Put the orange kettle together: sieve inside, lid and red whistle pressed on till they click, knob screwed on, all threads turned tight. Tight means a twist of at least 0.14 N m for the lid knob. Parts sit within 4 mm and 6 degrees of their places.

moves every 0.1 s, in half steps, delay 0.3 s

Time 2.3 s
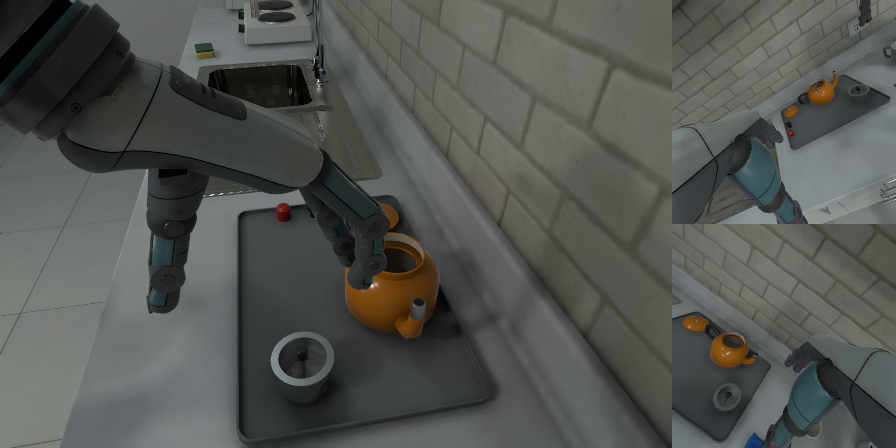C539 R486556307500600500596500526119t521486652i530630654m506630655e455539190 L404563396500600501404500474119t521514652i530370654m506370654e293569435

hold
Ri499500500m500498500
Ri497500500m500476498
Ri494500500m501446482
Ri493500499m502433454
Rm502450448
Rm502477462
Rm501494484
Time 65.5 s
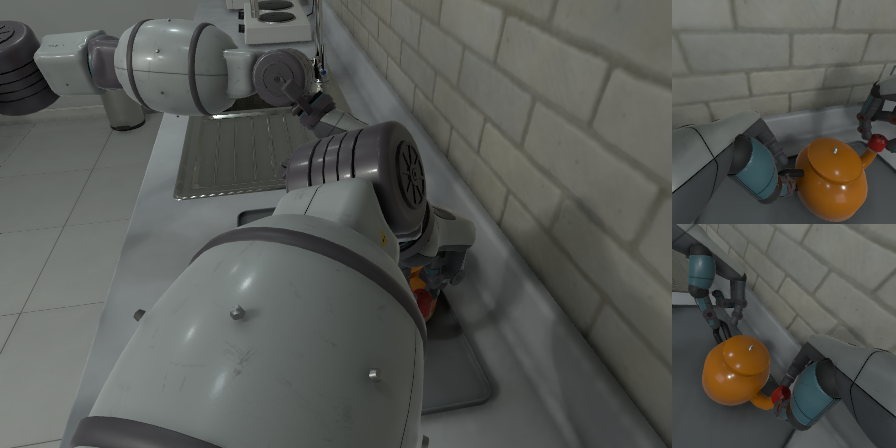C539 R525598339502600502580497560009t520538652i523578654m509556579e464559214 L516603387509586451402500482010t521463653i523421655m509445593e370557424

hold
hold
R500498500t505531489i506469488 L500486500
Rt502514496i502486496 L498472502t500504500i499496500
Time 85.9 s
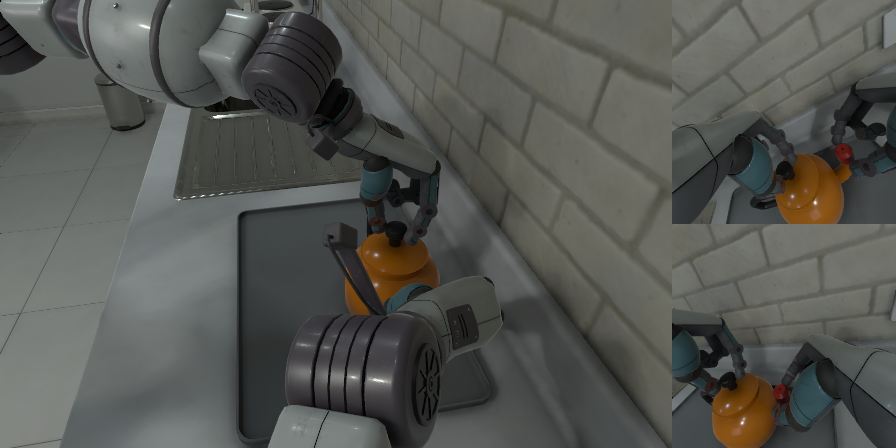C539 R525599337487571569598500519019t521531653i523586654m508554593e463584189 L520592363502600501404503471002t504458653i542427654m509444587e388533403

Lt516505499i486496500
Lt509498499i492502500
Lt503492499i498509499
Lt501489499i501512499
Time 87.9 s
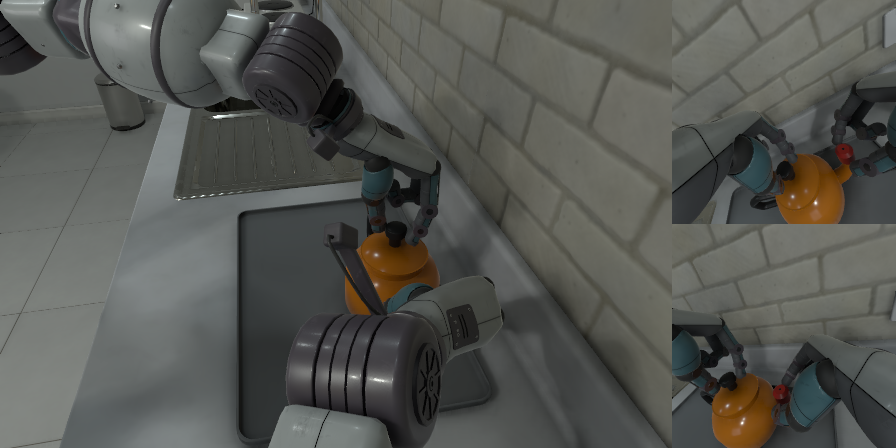C539 R525599337487571569598500519019t521531653i523586654m508554593e463584189 L520592363502600501404503471003t502459653i543427655m509444587e388533403

Lt512501499i489500500
Lt506494499i497506499
Lt502489498i501511498
Lt499490499i502511498
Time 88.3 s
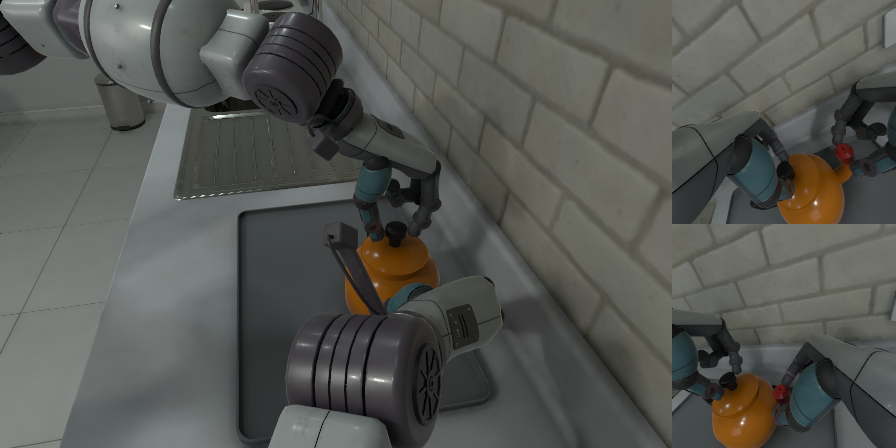C539 R525599337487571569598500519019t521531653i523586654m508554593e463584189 L520592363503600501404503471017t521468653i525417655m509444587e388533403

Lt498491498
Lt497491498i503510498
Lt495490498i505511497
Lt493489498i506511497
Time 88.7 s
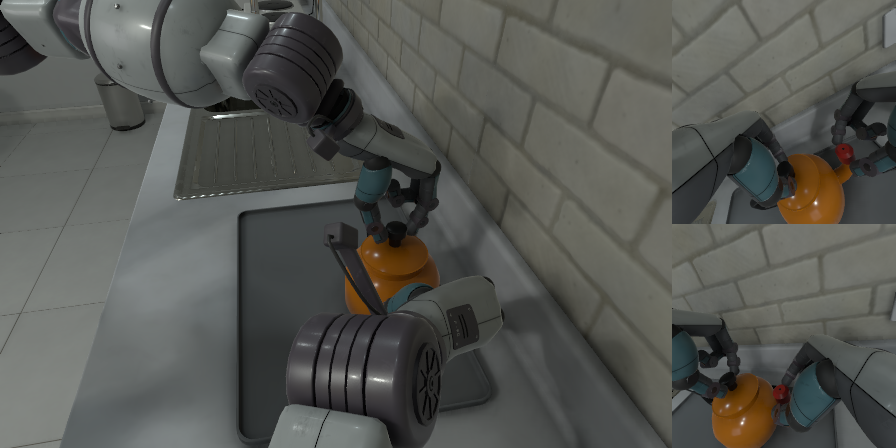C539 R525599337487571569598500519019t521531653i523586654m508554593e463584189 L520592363503600501404503471012t524465653i524420655m509444587e388533403

Lt493488498i507512497
Lt494486498i506513497
Lt495486499i504514498
Lt497486499i502513498
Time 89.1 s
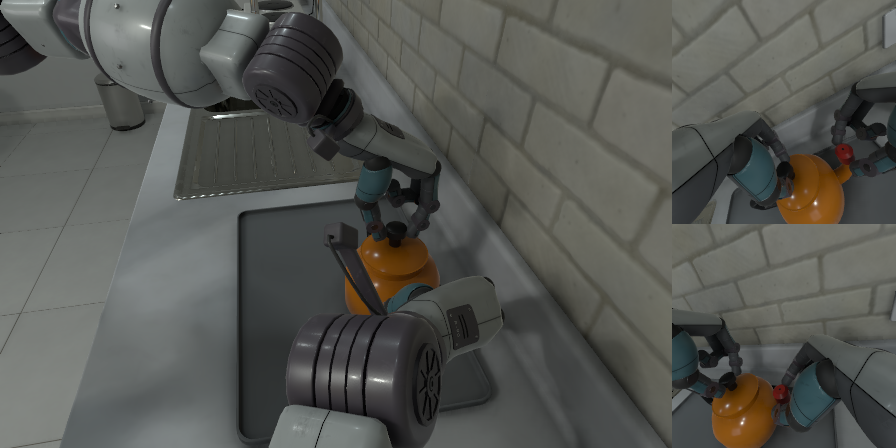C539 R525599337487571569598500519019t521531653i523586654m508554593e463584189 L520592363503600501404503471011t517464653i530421655m509444587e388533403

Lt495495500i503504500
Lt495498499i504501499
Lt495500499i504499499
Lt499503500i501496500
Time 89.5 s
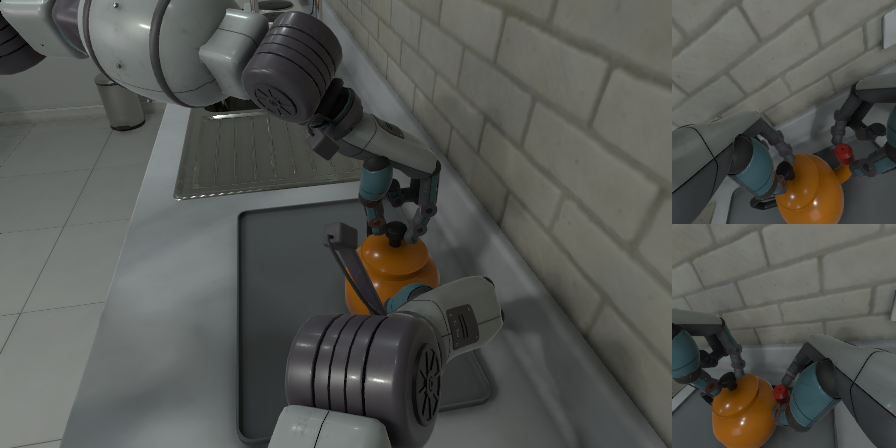C539 R525599337487571569598500519019t521531653i523586654m508554593e463584189 L520592363503600501404503471003t507459653i539428656m509444587e388533403

Lt506508500i494492500
Lt515510500i486490500
Lt519508500i482492500
Lt515503500i487497500
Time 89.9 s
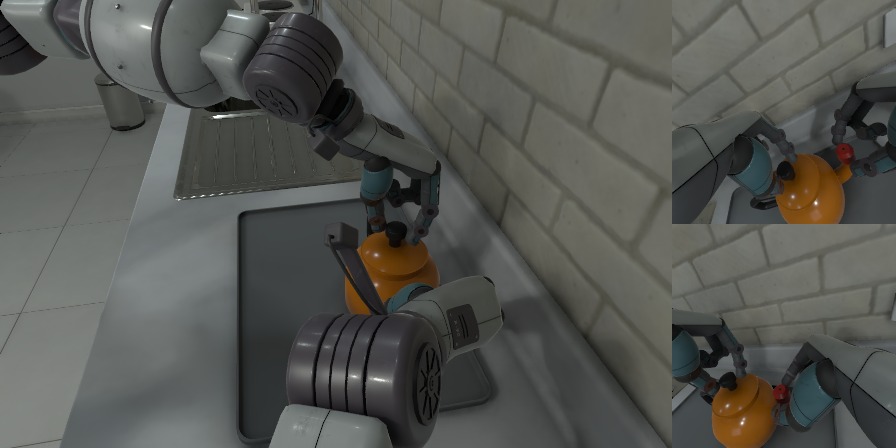C539 R525599337487571569598500519019t521531653i523586654m508554593e463584189 L520592363502600501404503471004t503460653i542426655m509444587e388533403

Lt508497499i494504499
Lt503491499i500510499
Lt501489498i501512498
Lt499490498
